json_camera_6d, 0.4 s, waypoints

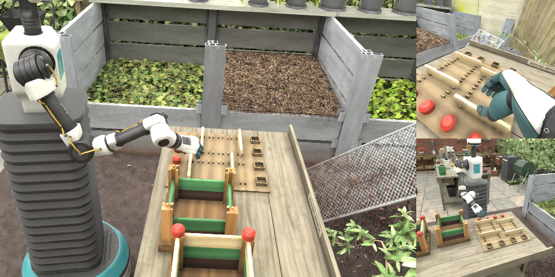R -76 52 1645, -1 47 88, 99 -15 9, 28, tips 15 25 125, 21 69 126, 4 68 126, -12 69 122, -28 71 109. Base. Camera 1045, 5 -85 -53
{"arm": {"position": [-0.076, 0.052, 1.645], "rotation": [-0.169, -0.873, 0.458, 0.986, -0.146, 0.086], "gripper": 0.028, "thumb": [0.015, 0.025, 0.125], "index": [0.021, 0.069, 0.126], "middle": [0.004, 0.068, 0.126], "ring": [-0.012, 0.069, 0.122], "little": [-0.028, 0.071, 0.109]}, "base": [0.000, 0.000, 0.000]}

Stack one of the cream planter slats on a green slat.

{"arm": {"position": [-0.077, 0.085, 1.671], "rotation": [-0.164, -0.876, 0.453, 0.986, -0.147, 0.073], "gripper": 0.028, "thumb": [0.015, 0.025, 0.125], "index": [0.021, 0.069, 0.126], "middle": [0.004, 0.068, 0.126], "ring": [-0.012, 0.069, 0.122], "little": [-0.028, 0.071, 0.109]}, "base": [0.000, 0.000, 0.000]}
